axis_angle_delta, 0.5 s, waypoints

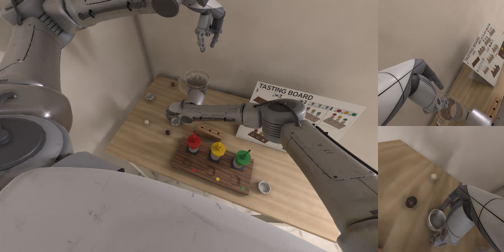R 530 264 24, -1 0 -100, 11 99 0, 44, tips 12 10 134, 16 92 135, 7 47 80, -11 44 71. L 584 136 453, 0 0 -100, -86 50 0, 12, tips 15 -31 134, 17 -71 135, 7 -47 80, -11 -44 71. Base. Head 21 58. Camera 121 27 727, 49 18 -85, 35 -94 0

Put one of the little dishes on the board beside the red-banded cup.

right position: 0.0 0.0 0.0; gripper: 2.5; thumb: 0.2 1.2 0.0; index: 0.0 -1.4 0.0; middle: -0.1 0.0 0.0; ring: 0.0 0.0 0.0
left position: 0.0 0.0 0.0; rotation: 0.99 -0.11 0.02 0.1; gripper: 1.2; thumb: 0.0 0.0 0.0; index: 0.0 0.0 0.0; middle: 0.0 0.0 0.0; ring: 0.0 0.0 0.0
base: 0.0 0.0 0.0
head: -0.1 -0.1
